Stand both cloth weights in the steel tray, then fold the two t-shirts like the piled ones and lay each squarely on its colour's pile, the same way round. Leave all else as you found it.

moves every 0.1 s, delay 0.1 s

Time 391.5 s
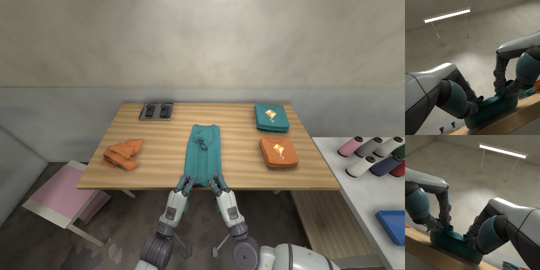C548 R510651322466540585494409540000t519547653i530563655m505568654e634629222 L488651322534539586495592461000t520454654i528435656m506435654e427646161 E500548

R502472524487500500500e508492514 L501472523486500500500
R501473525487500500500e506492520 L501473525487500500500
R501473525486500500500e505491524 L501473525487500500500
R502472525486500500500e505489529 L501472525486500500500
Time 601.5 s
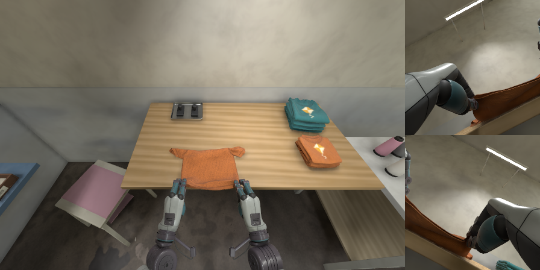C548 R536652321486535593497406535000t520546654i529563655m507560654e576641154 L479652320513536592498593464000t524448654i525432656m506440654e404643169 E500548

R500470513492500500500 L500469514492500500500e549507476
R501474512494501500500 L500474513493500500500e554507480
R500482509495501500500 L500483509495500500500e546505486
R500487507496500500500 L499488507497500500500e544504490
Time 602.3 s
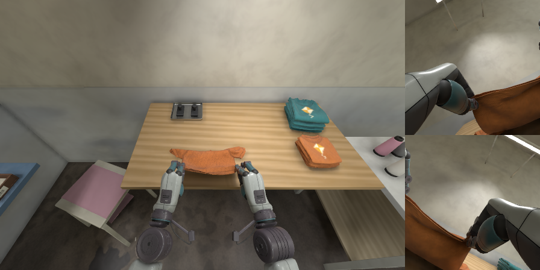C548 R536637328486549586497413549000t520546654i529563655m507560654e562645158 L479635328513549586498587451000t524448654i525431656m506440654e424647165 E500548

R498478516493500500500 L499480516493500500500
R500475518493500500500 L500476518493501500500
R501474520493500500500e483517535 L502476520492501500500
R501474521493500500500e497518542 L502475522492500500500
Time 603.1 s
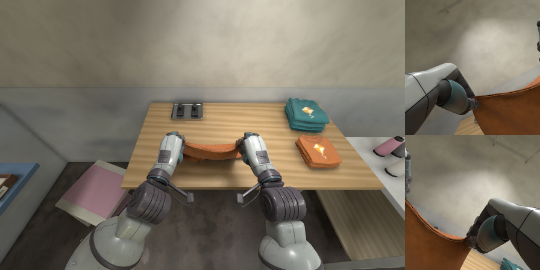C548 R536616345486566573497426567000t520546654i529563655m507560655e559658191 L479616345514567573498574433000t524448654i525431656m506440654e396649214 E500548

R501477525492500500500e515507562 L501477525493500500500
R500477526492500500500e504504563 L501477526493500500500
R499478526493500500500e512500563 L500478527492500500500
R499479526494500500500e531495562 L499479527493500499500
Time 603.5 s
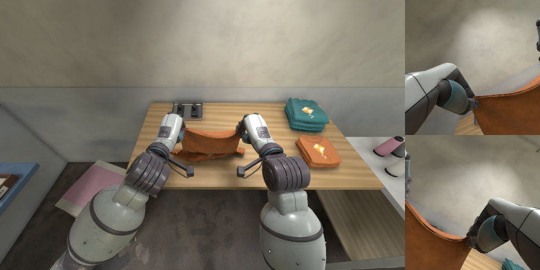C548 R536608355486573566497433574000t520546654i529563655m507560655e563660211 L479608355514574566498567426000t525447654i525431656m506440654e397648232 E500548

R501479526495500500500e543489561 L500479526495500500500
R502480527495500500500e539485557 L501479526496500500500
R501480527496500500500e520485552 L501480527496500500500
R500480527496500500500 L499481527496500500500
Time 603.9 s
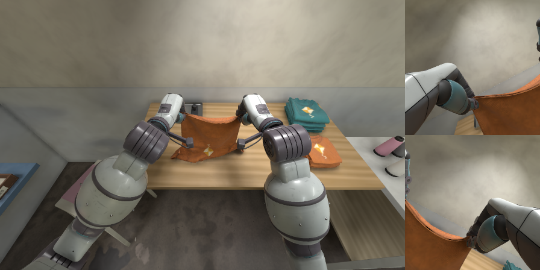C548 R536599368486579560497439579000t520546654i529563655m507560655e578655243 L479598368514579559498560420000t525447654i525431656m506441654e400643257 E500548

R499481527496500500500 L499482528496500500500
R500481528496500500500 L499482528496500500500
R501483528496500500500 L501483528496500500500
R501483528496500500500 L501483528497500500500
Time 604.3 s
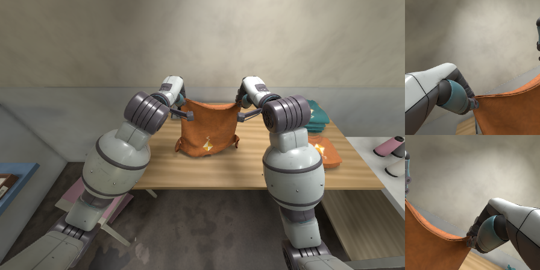C548 R536592378487582555497444583000t520546654i529563655m507560655e578650258 L479592378513583555498556417000t525447654i525431656m506442653e403638269 E500548

R500483529497500500500 L500483529497500500500e506482531
R500484529497500500500 L499484529496500499500
R499485529496500500500e507478534 L500485529496500499500
R500486526497500500500e509478531 L501487526497500500500
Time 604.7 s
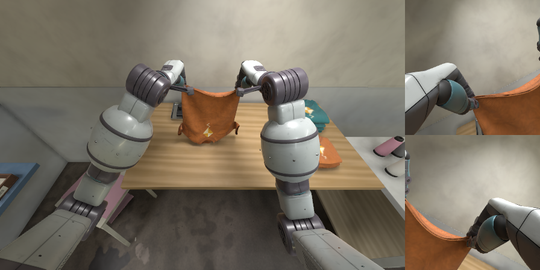C548 R536584392486586550497450586000t520546654i529563655m507560655e577640278 L479584392514586549498550413000t525447654i525431656m506442653e408629286 E500548

R502488523497500500500 L501488523498500500500
R501492518 L500492518498500500500
R499493513499500500500 L499493513499500500500
R499497506 L500497506
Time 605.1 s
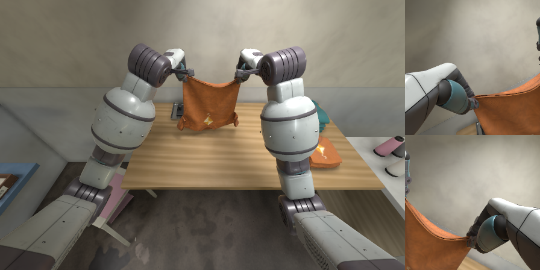C548 R536580400486587547497452588000t520546654i529563655m507560655e577634286 L479581400514588546498547412000t525447653i525431656m506442653e410624292 E500548

hold
hold
hold
hold
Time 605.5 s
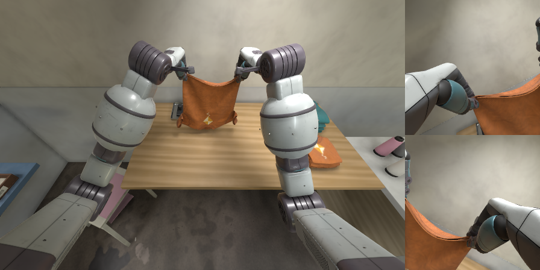C548 R536580401486587547497453588000t520546654i529563655m507560655e577633288 L479580401514588546498547412000t526447653i525431656m506442653e410624294 E500548

hold
hold
hold
hold
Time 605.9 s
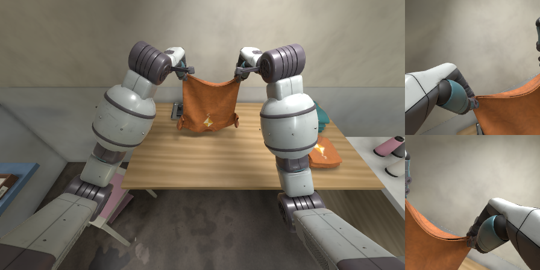C548 R536580401487587547497453588000t520546654i529563655m507560655e577633288 L479580401514588546498547412000t526447653i525431656m506442653e411624293 E500548

hold
hold
hold
hold
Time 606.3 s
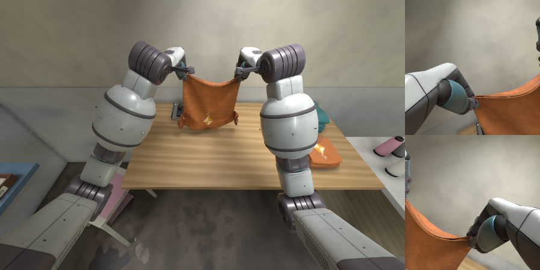C548 R536580401487587547497453588000t520546654i529563655m507560655e577633288 L479580401514588546498547412000t526447653i525431656m506442653e411624293 E500548

hold
hold
hold
hold
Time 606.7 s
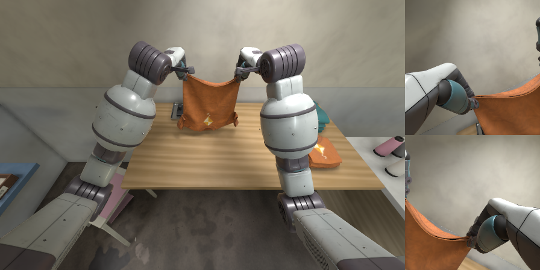C548 R536580401487587547497453588000t520546654i529563655m507560655e577633288 L479580401514588546498547412000t525447654i525431656m506442653e411624293 E500548

hold
hold
hold
hold
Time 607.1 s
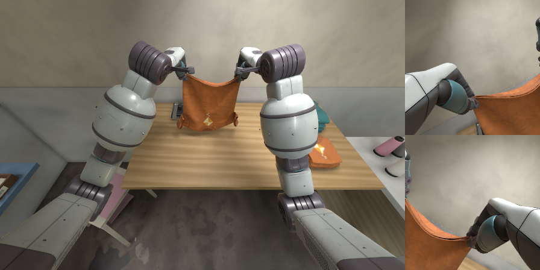C548 R536580401487587547497453588000t520546654i529563655m507560655e577633288 L479580401514588546498547412000t526447654i525431656m506443653e411624293 E500548

hold
hold
hold
hold
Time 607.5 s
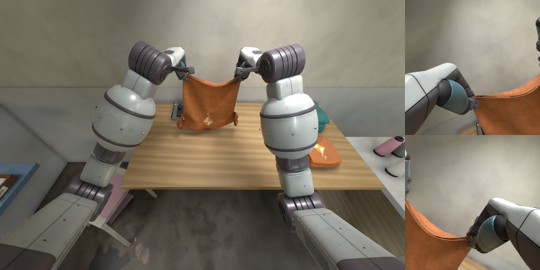C548 R536580401487587547497453588000t520546654i529563655m507560655e577633288 L479580401514588546498547412000t526447654i525431656m506443653e410624293 E500548

hold
hold
hold
hold
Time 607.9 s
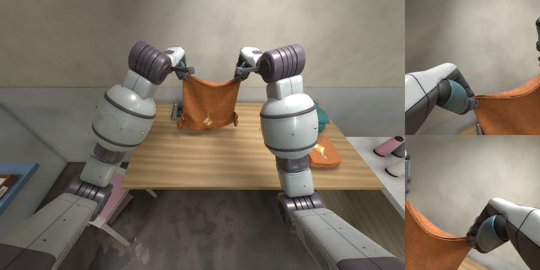C548 R536580401487587547497453588000t520546654i529563655m507560655e577633288 L479580401514588546498547412000t526447653i525431656m506443653e410624293 E500548

hold
hold
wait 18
Le492495501
Le481487503
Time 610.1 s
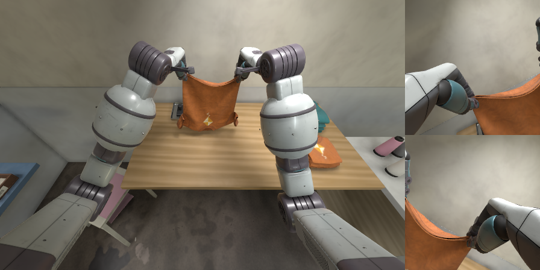C548 R536580401487587547497453588000t520546654i529563655m507560655e577633288 L479580401514588546498547412000t526447653i525431656m506443653e409623294 E500548

Le475482505
Le473480505
L500500500e474480505
Le476479505
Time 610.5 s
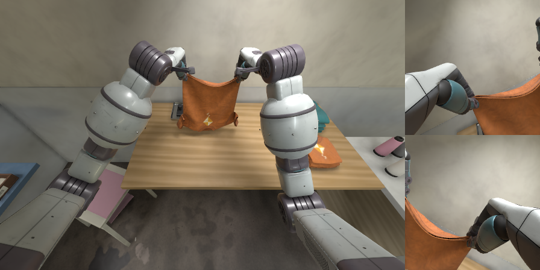C548 R536580401487587547497453588000t520546654i529563655m507560655e577633288 L479580401513588546498547412000t526447653i525431656m506443653e398615296 E500548

R500500502 L500500502e480481504
R500500508 L500499507e490487504
R500501514 L500501514
R501503521 L501503521
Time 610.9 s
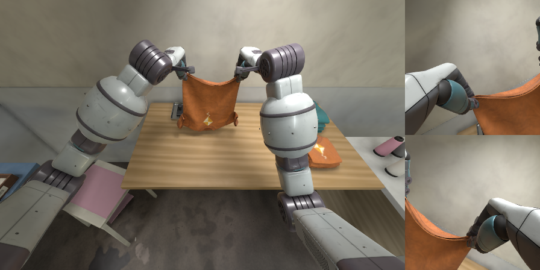C548 R536580402487587547497452588000t520546654i529563655m507560655e577633289 L479580402513588546498547412000t526447653i525431656m506443653e393609297 E500548

R501504525 L501505525
R500508525501500500500 L500508525501501500500
R500512519503500500500 L500511519503500500500
R500517506505500500500 L500516506505500500500
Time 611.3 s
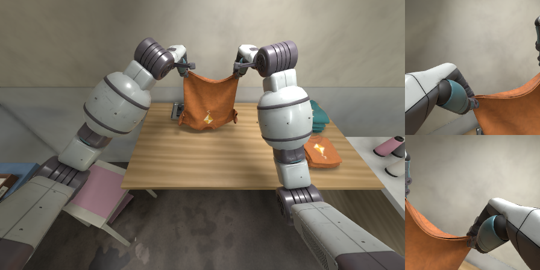C548 R536583413486587547497452588000t520546654i529563655m507560655e575631291 L479583413514587547498547412000t526447653i525431656m506443653e396609299 E500548

R500518492505500500500 L500517492505500500500
R500516482504500500500 L499516481504500499500
R500512477504500500500 L499512477504500499500e489514480
R500514475504500500500 L500513476504500500500e489513480
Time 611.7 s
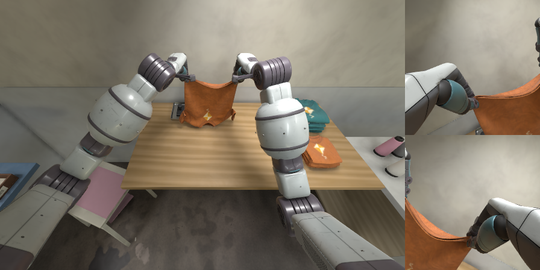C548 R536589411486584552497447585000t520546654i529563655m507560655e576636284 L479589411514585551498552415000t526447653i525431656m506443653e395614294 E500548

R499515476504500500500 L500514476504500500500e491514479
R500515477503500500500 L500515477503500500500e492514478
R500515477503500500500 L500515477503500500500e493513478
R500515477503500500500 L500515477503500500500e493513478
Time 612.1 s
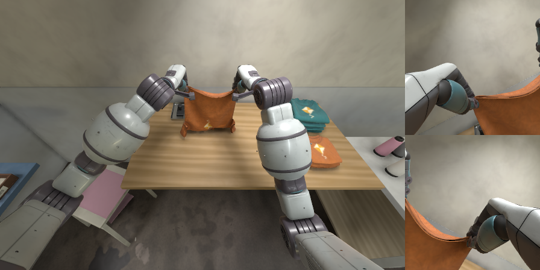C548 R536596399486581557497442581000t520546654i529563655m507560655e578645268 L479596399514581557498557418000t526447653i525431656m507443653e390622282 E500548

R500516477503500500500 L500516476503500500500e493514477
R500515478503500500500 L500515477504499500500e494513476
R500515478503500500500 L500515478504499500500e494512476
R500516477504500500500 L500516478504500500500e494512475
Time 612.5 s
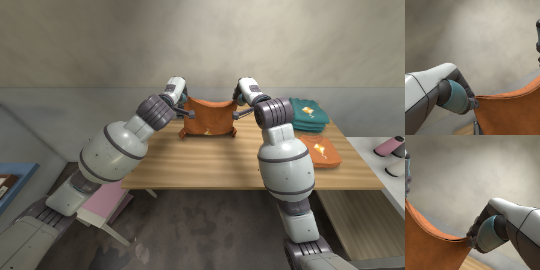C548 R536601391486578561497438579000t520546654i529563655m507560655e579650257 L479601391514578560498561421000t526447653i525431656m507443653e387626274 E500548

R500518477504500500500 L500517477503500500500e495513474
R500517478504500500500 L500516478504500501500
R499516479504500500500 L500516479504500501500
R499518479504500500500 L500518478504500500500
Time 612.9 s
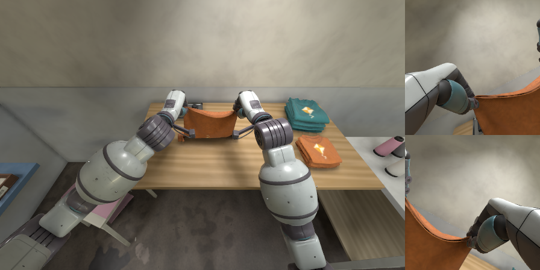C548 R536608381486574565497434575000t520546654i529563655m507560655e580655242 L479608381514575565498566425000t526447653i525431656m507443653e385632263 E500548

R500517478504500500500 L499518478504500500500
R500518478504500500500 L499518478504500500500
R500518479504500500500 L500517479504500500500e497509471
R500518479504500500500 L501518479504500500500e498508471
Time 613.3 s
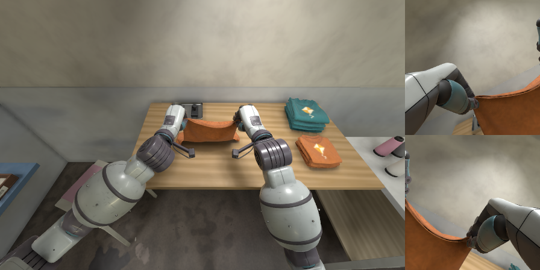C548 R536615372486570570497429571000t520546654i529563655m507560655e579658225 L479615372514571569498570429000t526447653i525431656m507443653e384637250 E500548

R500518479504500500500 L500518479504500500500e499508469
R500519479504500500500 L500518479504499500500e501509467
R500519479504500500500 L500518479505499500500e502508466
R500518479505500500500 L500519479505500500500e502508465
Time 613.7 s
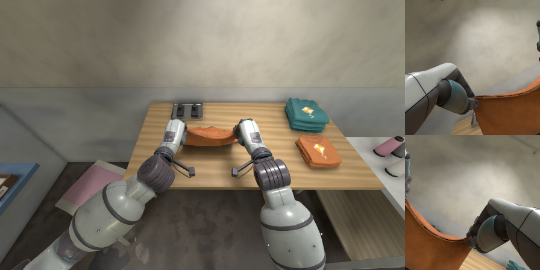C548 R536623363486566574497425566000t520546654i529563655m507560655e577658208 L479623363514567573498574433000t526447653i525431656m507443653e384640236 E500548

R500518479505500500500 L500519479505500500500e503508464
R499519480505500500500 L500519480505500500500
R499519480505500500500 L500518480506500500500
R500520480505500500500 L499520480505500500500
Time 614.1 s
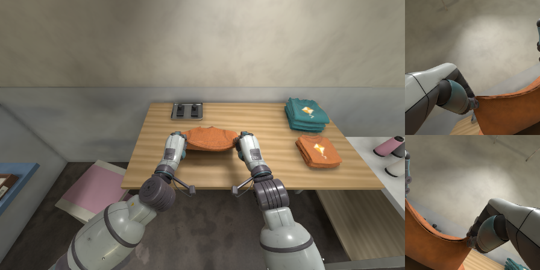C548 R536632353486559579497420560000t520546654i529563655m507560655e573656187 L479632353514560579498580440000t526447653i525431656m507443653e386644217 E500548

R500520480505500500500 L499519480505499500500e508504465
R500519480505500500500 L500519480505499500500e508503467
R500519480506500500500 L500520480505500500500
R500520480506500500500 L500519480506500500500
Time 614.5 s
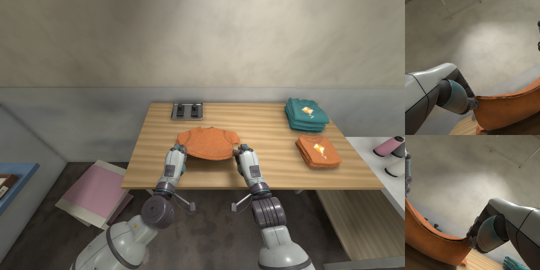C548 R536640344486553584497415553000t520546654i529563655m507560655e567652173 L479640344514554583498584446000t526447653i525431656m507443653e389645202 E500548

R500519480506500500500 L500519480506500500500e504498475
R500520481506500500500 L500520480507500500500e495495486
R500520481507500500500 L500520480508500500500e492494491
R500521481508500500500 L500521480508500500500e493495493
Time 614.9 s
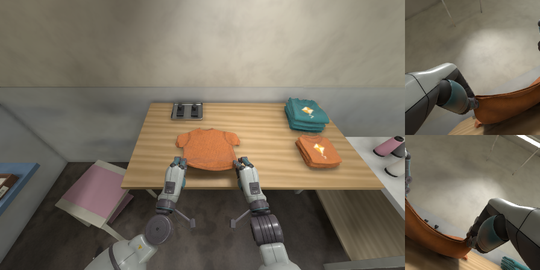C548 R536648335486545588497411545000t520546654i529563655m507560655e561648163 L479648335514545588498589454000t526447653i525431656m507443652e388643194 E500548

R500520480508500500500 L500519481508500500500e494495496
R500521480508500500500 L501520480508500500500e495496498
R500520481508500500500 L501520480508500500500e496497500
R500521481508500500500 L500521481508499500500e497499501
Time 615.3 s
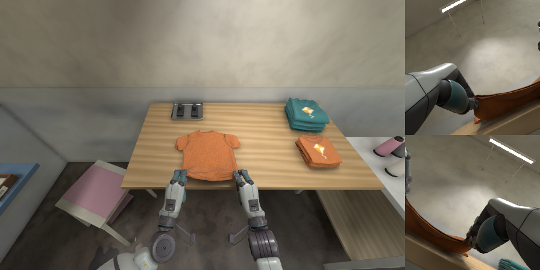C548 R536656327486534593497406533000t520546654i529563655m507560654e555645157 L479656326514534593498594466000t526447653i524431656m507443652e386641193 E500548

R500520482508500500500 L500520482508499500500e499500502
R500518483508500500500e502498497 L500518484508500500500e501501502
R500515486507500500500e510500500 L501515486508500500500
R501513490506500500500e511501501 L501512490506500500500
